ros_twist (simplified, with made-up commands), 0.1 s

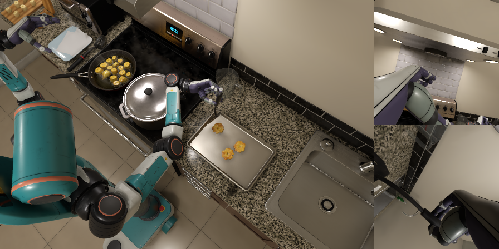R 609 -153 1192, -26 -97 1, 97 -25 4, 16, tips 15 32 121, 23 62 123, 6 64 122, -8 29 64, -17 31 57. L 320 382 1501, 50 -76 -43, -86 -34 -39, 93, tips 15 10 122, 21 -103 119, 4 -105 123, -13 -106 119, -28 -102 98. Camera 183 -440 2108, 26 32 -91, 64 -76 -8

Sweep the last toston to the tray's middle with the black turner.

right_twist: {linear: {x: 0.002, y: 0.008, z: -0.064}, angular: {x: -0.06, y: 0.01, z: -0.08}}
right_gripper: {position: 0.001}
right_thumb: {thumb_x: 0.000, thumb_y: 0.000, thumb_z: 0.000}
right_index: {index_x: 0.000, index_y: 0.000, index_z: 0.000}
right_middle: {middle_x: 0.000, middle_y: 0.000, middle_z: 0.000}
right_ring: {ring_x: 0.000, ring_y: 0.000, ring_z: 0.000}
right_little: {little_x: 0.000, little_y: 0.000, little_z: 0.000}
left_twist: {linear: {x: 0.000, y: 0.000, z: 0.000}, angular: {x: 0.00, y: 0.00, z: 0.00}}
left_gripper: {position: 0.093}
left_thumb: {thumb_x: 0.000, thumb_y: 0.000, thumb_z: 0.000}
left_index: {index_x: 0.000, index_y: 0.000, index_z: 0.000}
left_middle: {middle_x: 0.000, middle_y: 0.000, middle_z: 0.000}
left_ring: {ring_x: 0.000, ring_y: 0.000, ring_z: 0.000}
left_little: {little_x: 0.000, little_y: 0.000, little_z: 0.000}
